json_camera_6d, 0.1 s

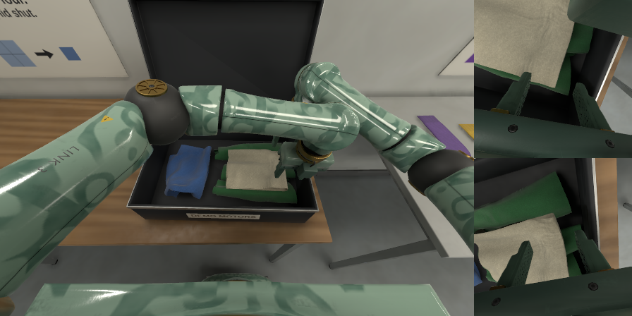R 152 -46 561, -11 57 81, 99 8 7, 58. L 146 44 497, -10 49 87, 99 7 8, 58. Base. Head 0 54. Camera 546, 0 -58 -81
{"right": {"position": [0.152, -0.046, 0.561], "rotation": [0.026, -0.816, 0.578, 0.994, 0.083, 0.072], "gripper": 0.058}, "left": {"position": [0.146, 0.044, 0.497], "rotation": [0.027, -0.870, 0.492, 0.994, 0.073, 0.076], "gripper": 0.058}, "base": [0.000, 0.000, 0.000], "head": [0.002, 0.949]}

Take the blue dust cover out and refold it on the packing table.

{"right": {"position": [0.148, -0.061, 0.540], "rotation": [0.026, -0.811, 0.585, 0.995, 0.075, 0.061], "gripper": 0.061}, "left": {"position": [0.143, 0.030, 0.476], "rotation": [0.026, -0.870, 0.492, 0.996, 0.066, 0.065], "gripper": 0.061}, "base": [0.000, 0.000, 0.000], "head": [0.002, 0.948]}
